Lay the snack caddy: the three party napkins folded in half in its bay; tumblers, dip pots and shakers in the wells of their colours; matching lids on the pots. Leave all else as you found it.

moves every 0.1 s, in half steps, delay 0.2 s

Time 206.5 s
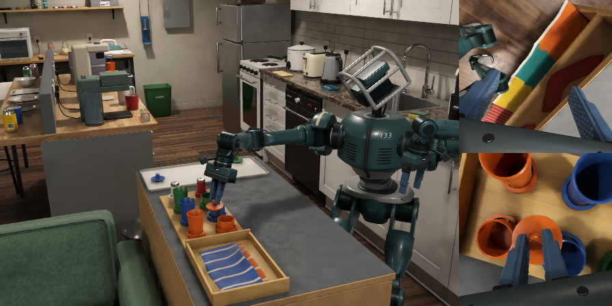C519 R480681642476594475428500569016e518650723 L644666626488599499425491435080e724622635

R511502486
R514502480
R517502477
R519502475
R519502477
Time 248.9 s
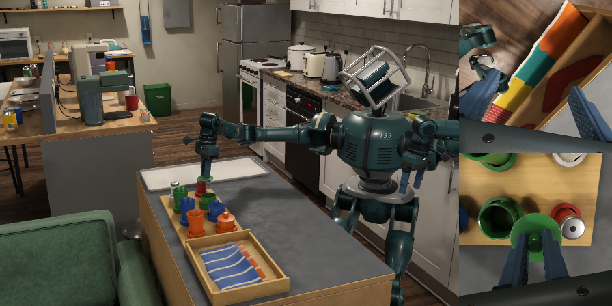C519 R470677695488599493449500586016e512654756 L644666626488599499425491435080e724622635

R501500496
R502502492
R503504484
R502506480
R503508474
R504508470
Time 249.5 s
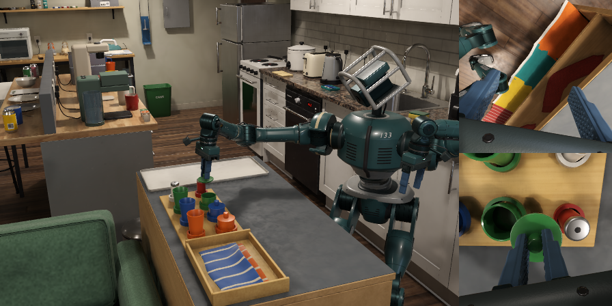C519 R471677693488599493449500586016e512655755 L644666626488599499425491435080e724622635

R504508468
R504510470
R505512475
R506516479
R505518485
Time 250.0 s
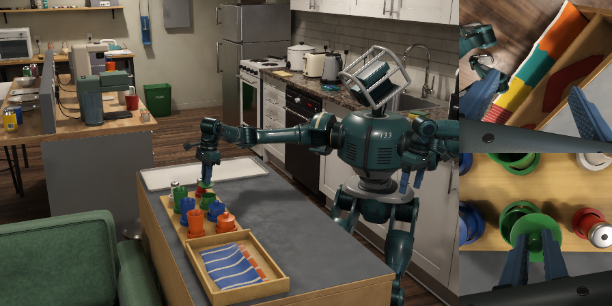C519 R471680685489599493449500586016e512655748 L644666626488599499425491435080e724622635

R507516487
R506514489
R504512493
R503510495
R503506496
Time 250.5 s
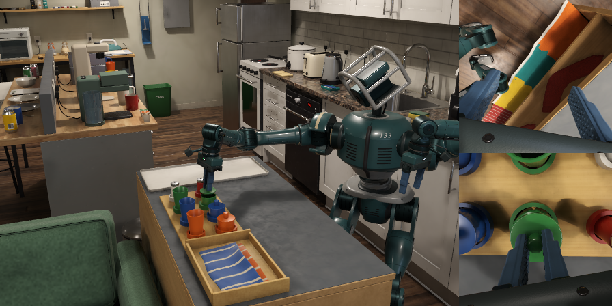C519 R473684681488599493449500586016e512657746 L644666626488599499425491435080e724622635

hold
hold
R500502500
R498502498
R498504500
R500504500
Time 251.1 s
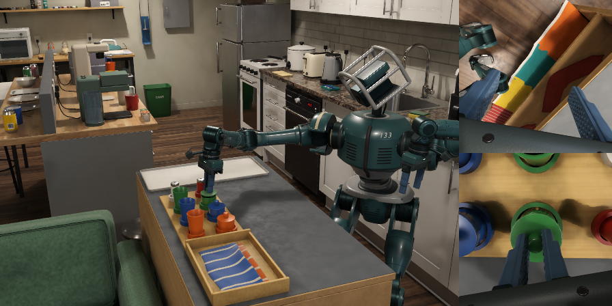C519 R474686680489599493449500586016e512658746 L644666626488599499425491435080e724622635

R500506500
R500506500
R500506500
R500504500
R500504500
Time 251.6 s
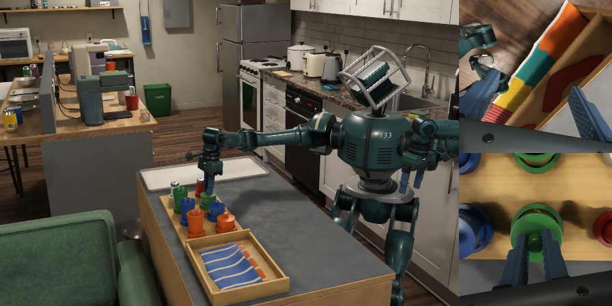C519 R473687680488599493449500586016e512658746 L644666626488599499425491435080e724622635

R500506500
R500508500
hold
R500510500
hold
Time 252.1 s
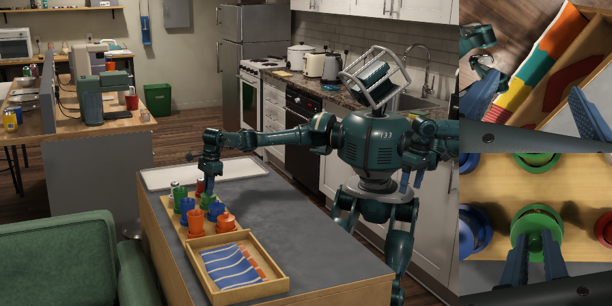C519 R473688680488599492449501586016e512658746 L644666626488599499425490435080e724622635

hold
R500512500
R500516500
R500518500
hold
R500520500
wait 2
R500514500
R500508500
R500504500
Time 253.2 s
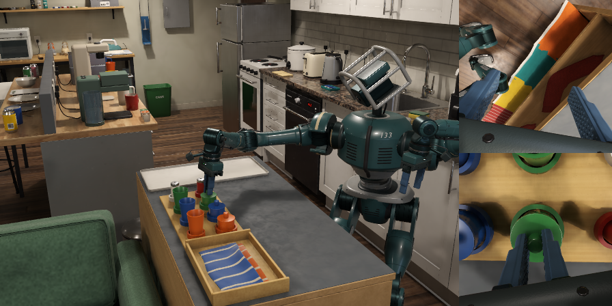C519 R473688680488599492449501586016e512658746 L644666626488599499425490435080e724622635

R500500500502500500520
hold
hold
hold
hold
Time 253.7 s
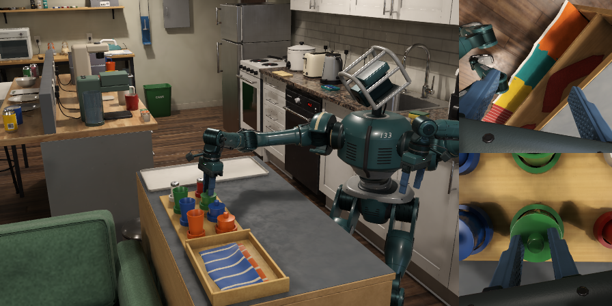C519 R473688680488599493449500586033e512658746 L644666626488599499425491435080e724622635

hold
R502488500
R502476502500500500503
R504464503
R505456503500500500509
R510452510
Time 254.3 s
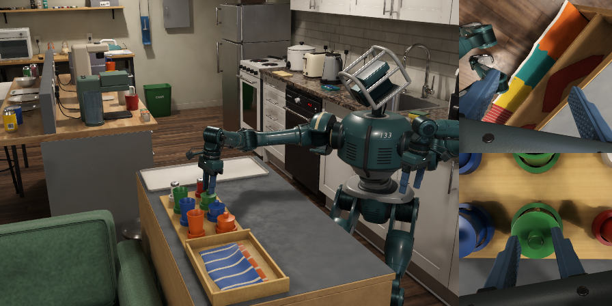C519 R474685680488599493449500586037e512657746 L644666626488599499425491435080e724622635

R516450520500502500511e497478516
R528460534498506502500e498474542 Le500498502
R538474544498508502514e498484561
R543482551500508500500
R544484554500508500514
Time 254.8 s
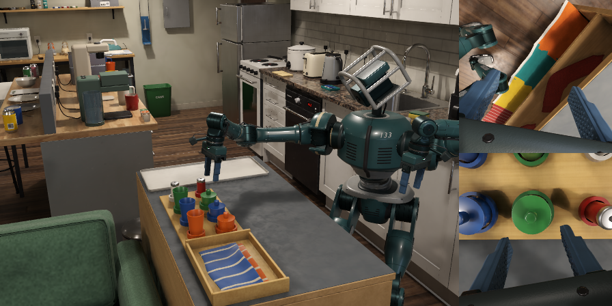C519 R478673684487599493451500587057e512652750 L644666626488599499425491435080e724622635

R544488556500510502500
R543490558498510502509
R539492559498510500500
R536496562500510498506
R534500566502512498500
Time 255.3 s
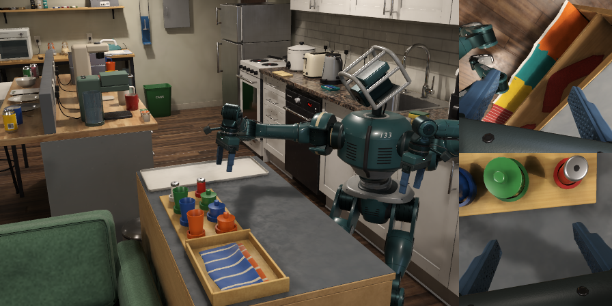C519 R489669698484598493458500591084e513651766 L644666626488599499425491435080e724622635

R531500568500512498506
R530500565500512498500
R530500565500512498505
R532500566500512498500
R530500565500510500504
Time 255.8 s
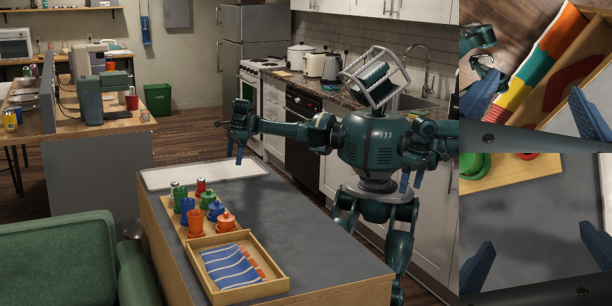C519 R499668717483598494469500595099e518651784 L644666626488599499425491435080e724622635

R527500557500510500500e532500551
R523500548500508498500
R515500536500506498500
R511500525
R506500511500502500500e512492513
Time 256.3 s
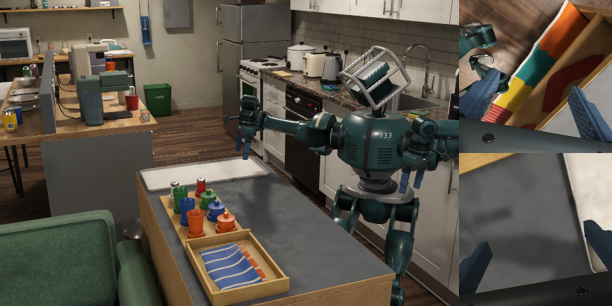C519 R507668732483598496478500597108e528650800 L644666626488599499425491435080e724622635

hold
hold
hold
hold
hold
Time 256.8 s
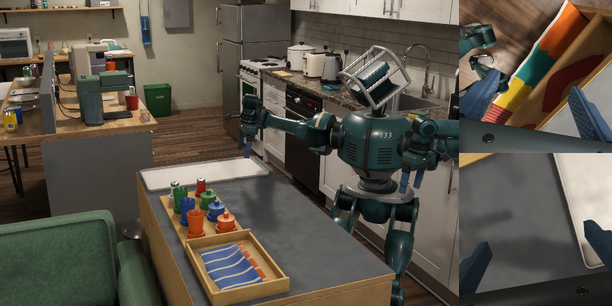C519 R509668736483598496480500598108e530649803 L644666626488599499425491435080e724622635

hold
hold
hold
hold
hold
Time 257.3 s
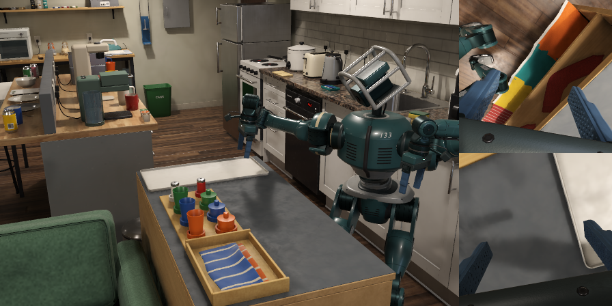C519 R509668736483598496480500598108e530649803 L644666626488599499425491435080e724622635

hold
hold
hold
hold
hold
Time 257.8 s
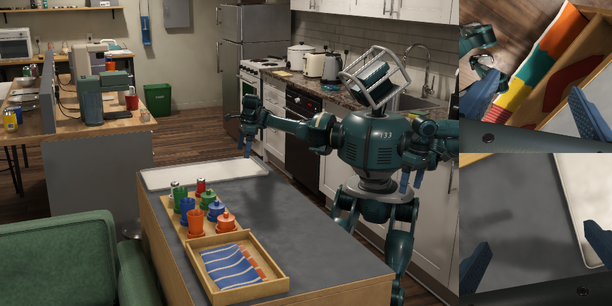C519 R509668736483598496480500598108e530649803 L644666626488599499425491435080e724622635

done
